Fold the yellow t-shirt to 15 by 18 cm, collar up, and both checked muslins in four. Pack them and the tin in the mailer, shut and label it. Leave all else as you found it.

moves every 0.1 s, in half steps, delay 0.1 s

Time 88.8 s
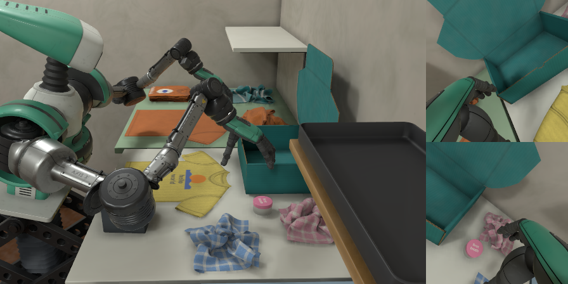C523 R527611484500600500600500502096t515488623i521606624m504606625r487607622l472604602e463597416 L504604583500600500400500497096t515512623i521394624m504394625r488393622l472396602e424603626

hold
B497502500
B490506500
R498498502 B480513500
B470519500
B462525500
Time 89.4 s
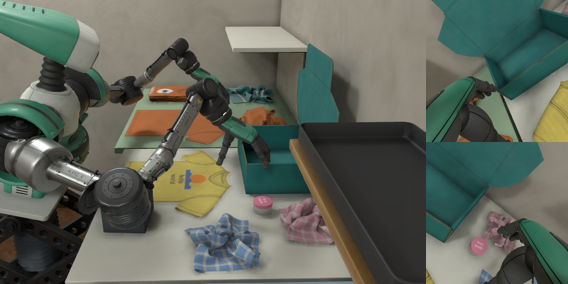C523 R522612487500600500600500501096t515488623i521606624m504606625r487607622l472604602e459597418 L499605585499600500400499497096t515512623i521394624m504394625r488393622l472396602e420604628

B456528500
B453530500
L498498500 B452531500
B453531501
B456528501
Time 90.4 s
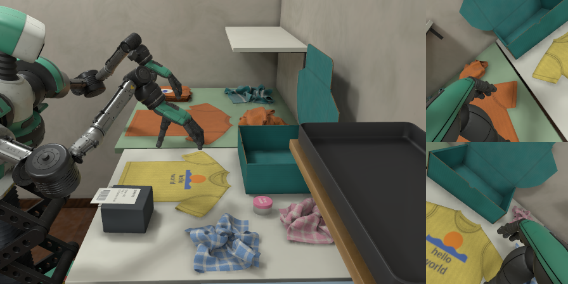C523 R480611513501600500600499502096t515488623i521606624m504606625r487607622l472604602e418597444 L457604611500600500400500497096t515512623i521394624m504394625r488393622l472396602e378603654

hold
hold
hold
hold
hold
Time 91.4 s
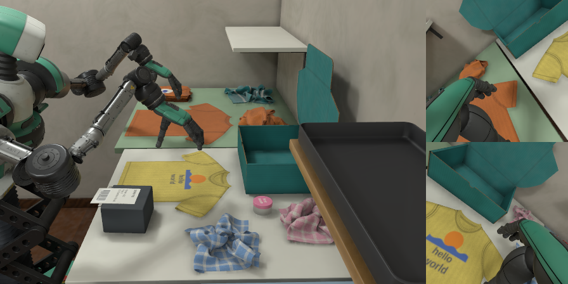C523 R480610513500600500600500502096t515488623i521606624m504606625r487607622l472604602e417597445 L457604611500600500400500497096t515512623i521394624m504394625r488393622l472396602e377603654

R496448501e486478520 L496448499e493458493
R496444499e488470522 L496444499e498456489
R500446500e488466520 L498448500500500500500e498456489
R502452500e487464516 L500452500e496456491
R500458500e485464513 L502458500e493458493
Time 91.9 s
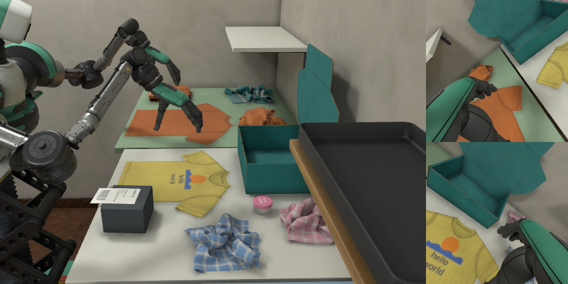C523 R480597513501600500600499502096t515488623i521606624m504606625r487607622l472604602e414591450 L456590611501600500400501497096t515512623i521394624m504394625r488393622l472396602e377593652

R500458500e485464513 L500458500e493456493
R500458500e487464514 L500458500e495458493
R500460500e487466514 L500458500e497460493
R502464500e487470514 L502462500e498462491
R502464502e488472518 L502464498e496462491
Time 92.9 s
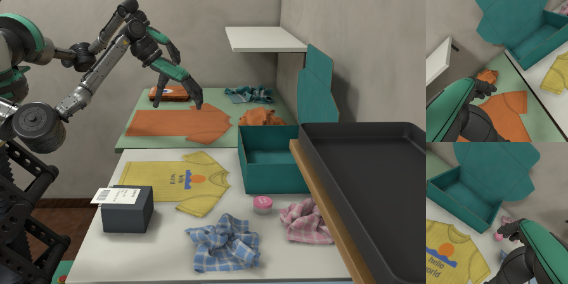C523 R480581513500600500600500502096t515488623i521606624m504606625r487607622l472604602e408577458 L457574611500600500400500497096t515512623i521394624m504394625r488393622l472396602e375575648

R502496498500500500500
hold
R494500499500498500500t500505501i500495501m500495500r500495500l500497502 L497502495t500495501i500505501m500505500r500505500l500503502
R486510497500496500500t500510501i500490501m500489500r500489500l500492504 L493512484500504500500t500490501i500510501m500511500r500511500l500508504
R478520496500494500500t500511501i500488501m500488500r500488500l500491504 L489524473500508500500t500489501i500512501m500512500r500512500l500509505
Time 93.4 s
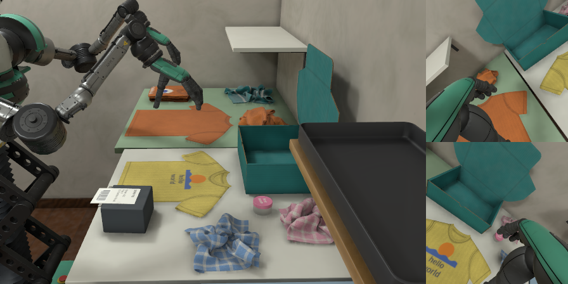C523 R479582513500600500600500502096t515491624i521603625m504604625r488604622l472603603e408577458 L457575611500600500400500497096t515509624i521397625m504396625r488396622l472397603e375576648

R471530492500492500500t500513500i500488500m500488500r500488500l501492504 L485534460500510500500t500487500i500512500m500512500r500512500l500508504
R465534491500490500500t500512500i500489500m500488500r500488500l501494503 L484540456500510500500t500488500i500511500m500512500r500512500l501507503
R461538490500488500500t500512500i500489500m500488500r500488500l500491503 L483542452500510500500t500488500i500511500m500512500r500512500l501509502
R461538490500488502500t500512500i500489500m500488500r500488500l500491502 L480542453500512500500t500488500i500512500m500512500r500512500l500511502
R463538491500488502500t500505500i500499500m500499500r500495500l500492501 L480542453500512500500t500495500i500501500m500501500r500505500
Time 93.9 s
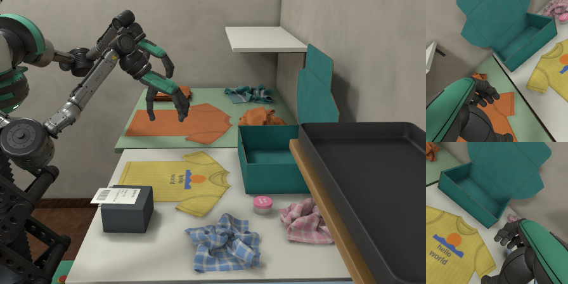C523 R471590511501600500599499511060t515509624i521584626m504584625r488584622l473588610e402584451 L453585600500600500400500506060t515491624i521416626m504416625r488416622l473412609e372580647

R465536493502488500500t501516498i500493499m500497499r500496500l500495499 L482542454500512500500t501484498i500507499m500503499r500504500l500506500
R463536493502488500500t500501500i500496500m500496500r500497500l499504498 L482544454498510500500t500499500i500503500m500504500r500503500l500502500
R463536491500488500500t500505500i500496500m500497500l499500498 L483544452498510500500t500496500m500503500l500503500
R463538491500490502500t501516497i500489499m500492499l499499499 L483542452500512500500t501484497i500511499m500508499
R463538493500490502500t500498500i501500500m500499500 L482542454500512500500t499502500i500501500m500501500
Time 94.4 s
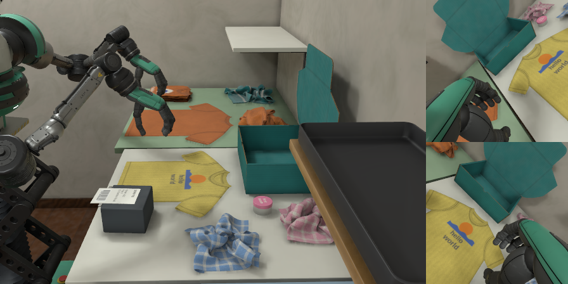C523 R463599509501600500598499521044t515518624i521577625m504578625r488578622l473583610e394590443 L449596589500600500401500515044t516482624i521423625m504422625r488422622l472419609e370585646

R463538493500488500500i500502500m500499500 L482542454500512500500i500498500
R463536491500488500500 L482544454500510500500
R463536491500488500500 L482544454500510500500
R465536491502488500500 L482542454498512500500
R465538491502490500500 L482542454498512500500
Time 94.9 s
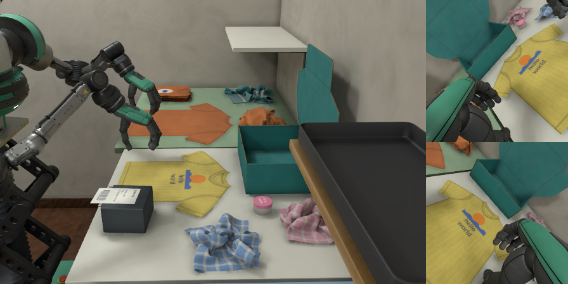C523 R452610507500600500595500532045t515517624i521577625m504576625r488577622l472580609e384594436 L444608576500600500404500526045t514483624i521423625m504423625r488423622l472420610e369591643

R463538491500490502500 L482542454500512500500
R463538493500488502500 L480544453500510500500
R465536493500488500500 L482542456500510498500
R467532492500490500500 L484538458500510498500
R473528493500492500500 L486530465500508500500
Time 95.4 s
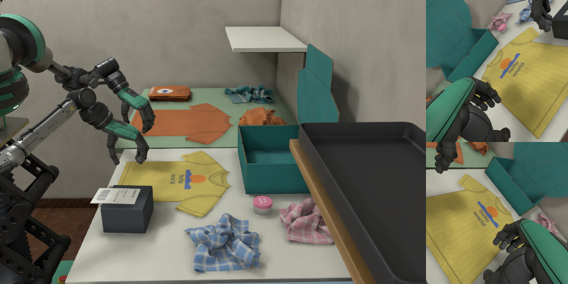C523 R443619505500600500592500540045t515517624i521577625m504576625r488577622l472580609e374595429 L440619565500600500406500535045t514483624i521423625m504423625r488423622l472420610e368597638

R480520496500494500500 L491524474500506500500
R486514497500496500500 L495516483500504500500
hold
hold
hold
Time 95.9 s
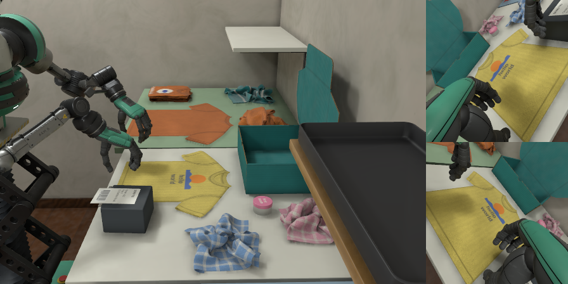C523 R439624504500600500589500545045t515517624i521577625m504576625r488577622l472580609e369595425 L438624559500600501408500540045t514483624i521423625m504423625r488423622l472420610e368600636

R500510500 L500510500
R500522500 L500522500
R500536498 L500536500
R502544498 L502542500
R502548498 L502546500
R500546500 L502548500
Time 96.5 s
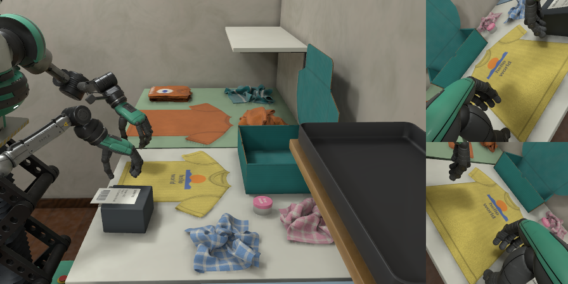C523 R439631504500600500589500545045t515517624i521577625m504576625r488577622l472580609e367596425 L438631559500600501408500540045t514483624i521423625m504423625r488423622l472420610e366601635

R500542498 L502544500
R500538498 L502538500
R502530498 L500530498
R500522500 L500522498
R500512500 L500512500
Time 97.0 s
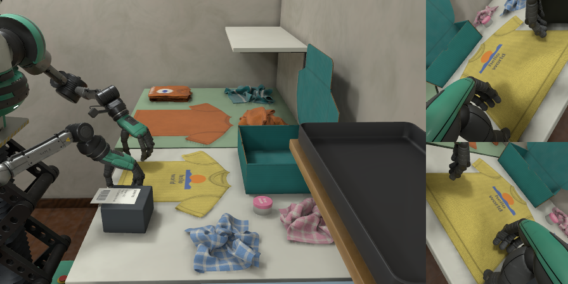C523 R439642503500600500589500545045t515517624i521577625m504576625r488577622l472580609e364599426 L438642559500600501408500540045t514483624i521423625m504423625r488423622l472420610e363603635

hold
hold
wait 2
R500500500 L500500500
R500502500 L500502500
R500504500 L500504500
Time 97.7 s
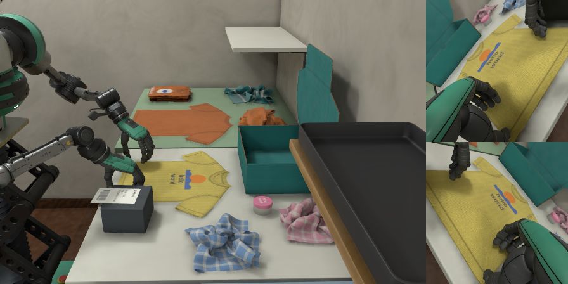C523 R439643503500600500589500545045t515517624i521577625m504576625r488577622l472580609e364599426 L438644559500600501408500540045t514483624i521423625m504423625r488423622l472420610e363604634

R500506500 L500506500
R500506500 L500506500
R500504500 L500504500
R500504500 L500502500
L500502500
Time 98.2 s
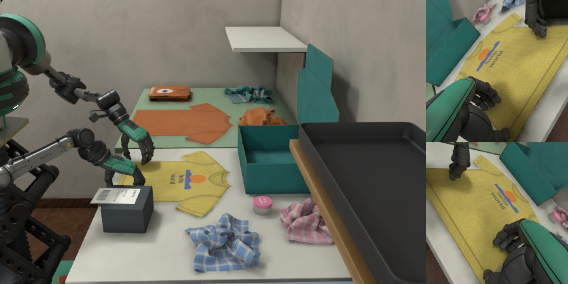C523 R439645503500600500589500545045t515517624i521577625m504576625r488577622l472580609e363599427 L438645559500600501408500540045t514483624i521423625m504423625r488423622l472420610e362604634

hold
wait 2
R500502500 L500502500
R500506500 L500504500
L500504500
hold
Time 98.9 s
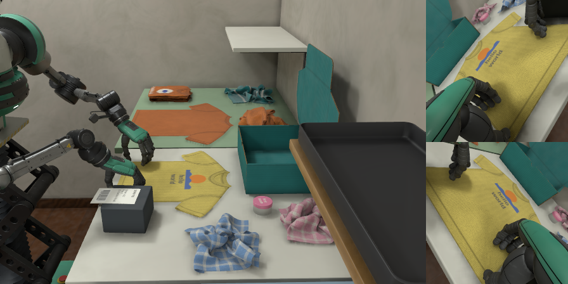C523 R439646503500600500589500545045t515517624i521577625m504576625r488577622l472580609e363600427 L438646559500600501408500540045t514483624i521423625m504423625r488423622l472420610e362604634

hold
hold
R500502500 L500502500
R500504500 L500506500
hold
hold
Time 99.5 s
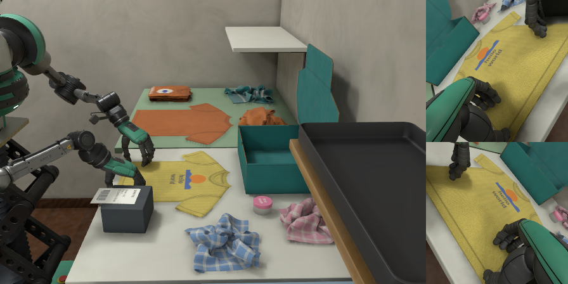C523 R439646503500600500589500545045t515517624i521577625m504576625r488577622l472580609e363600427 L438647559500600501408500540045t514483624i521423625m504423625r488423622l472420610e362604634

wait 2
R500504500 L500502500
R500506500 L500504500
L498504500
Lt501500500
hold
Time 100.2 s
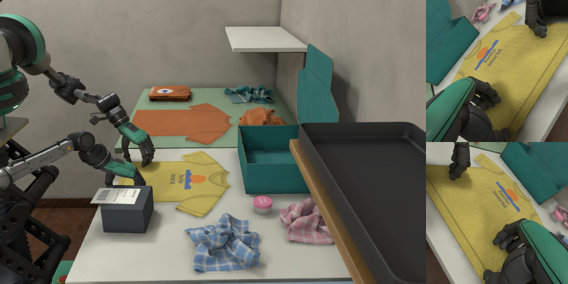C523 R439647503500600500589500545045t515517624i521577625m504576625r488577622l472580609e363600427 L438647559501600501408500540045t514483624i521423625m504423625r488423622l472420610e362604634

hold
Rm500501501
R500504500 L500504500
R500506500t499500501 L500508500
R498508500 Lt501500501m500500501
Ri500499501 Lt501499501
Ri500499500
Rm500501500
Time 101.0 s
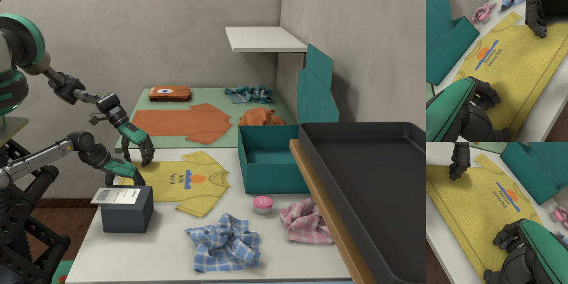C523 R439647503500600500589500545045t515517625i521577626m504577625r488577622l472580609e363600427 L438647559501600501408501540045t515483625i521423625m504423626r488423622l472420610e362604634

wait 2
Rt500506500i500495500m500495500r500495500l500496500 Lt500494500i500505500m500506500r500505500l500504500
hold
Ri500495500m500495500r500495500l500496500 Li500505500r500505500
Rt501506499i500495500m500495500r500495500l500496500 Lt500494500i500505500m500505500r500505500l500504500
Rt501506499i500495500m500495500r500495500l500495500 Lt501494499i500505500m500505500r500505500l500504500
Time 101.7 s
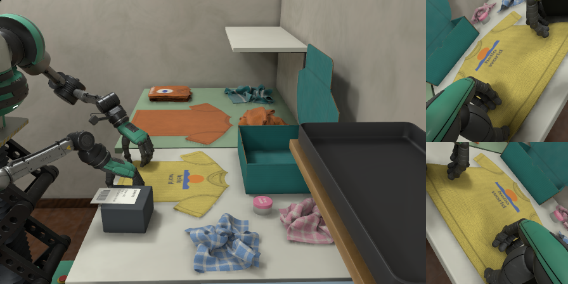C523 R439647503500600500589500545037t514520625i521572625m504572625r488572622l472576609e363600427 L438647559501600501408500540036t514480625i521428625m504429625r488428622l472424610e362604634

Rt501506500i500495500m500495500r500495500 Lt501494499i500505500m500505500r500505500l500504500
Ri500495500m500495500r500495500l501495500 Lt501494500i500505500m500505500r500505500l500505500
Rt500504500i500495500m500495500r500495500l501495500 Li500505500m500505500r500505500l500505500
Rt500506500i500495500m500495500r500495500l500495500 Lt500496500i500505500m500505500r500505500l500505500
Rt500506500i500494500m500495500r500495500l500495500 L500510502500500502500t500495500i500505500m500505500r500505500l500506500
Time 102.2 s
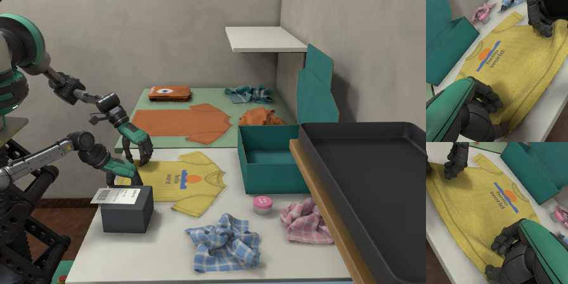C523 R439647503500600500589500545024t515525625i521565626m504564625r488564622l473568609e363600427 L438647559501600500408501540023t515473625i521435625m504436625r488436622l472432610e362604634

Rt500506500i500494500m500495500r500495500l500495500 Lt500494500i500505500m500505500r500505500l500506500
Rt500506500i500494500m500495500r500495500l500494500 Li500505500m500505500r500505500l500506500
Rt500506499i500493499m500495500r500494500l500494500 Lt501494500i500506500m500505500r500505500l501506500
Rt500506499i500493499m500495500r500494500l500494500 Lt501494500i500506500m500505500r500505500l501506500
Rt500506500i500493500m500495500r500494500l500494500 Lt501494500i500506500m500505500r500505500l500506500
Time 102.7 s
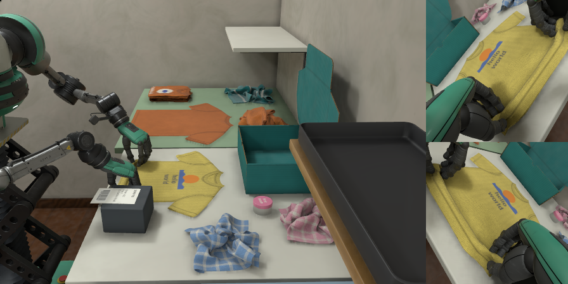C523 R439647504500600500589500545011t515532625i521558626m504558625r488557622l472560609e363600427 L438647558501600500408501540011t514467625i521441626m504442625r488442622l472440610e362604634

Ri500494500m500495500r500494500l500494500 Lt500494500i500507500m500505500r500505500l500506500
R500508498t500504500i500493499m500495500r500494500l500494500 Lt500493499i500507499m500505499r500505500l500506500
Rt500506500i500493498m500495500l500494500 Lt500493499i500508498m500506499r500506500l500506499
Rm500494499 Lm500506500
Rt501509497i499493497m500497498 Lt500496499i500504499
